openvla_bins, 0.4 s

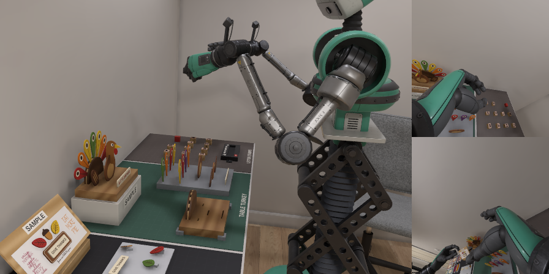R 72 -366 1592, -37 28 -89, -93 -11 35, 96, tips 15 -12 123, 21 106 124, 4 106 125, -13 107 122, -28 104 102. L -27 -220 1318, -7 26 96, 100 -1 7, 14, tips 15 -33 124, 24 -61 125, 6 -61 125, -10 -40 66, -21 -39 60. Base. Camera 589, 5 -95 -30

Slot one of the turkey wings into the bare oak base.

128 128 128 128 128 128 255 128 128 128 128 128 128 128 128 128 128 128 128 128 128 128 142 147 167 38 209 203 37 128 128 128 128 128 128 128 128 128 128 128 128 128 128 128 128 128 128
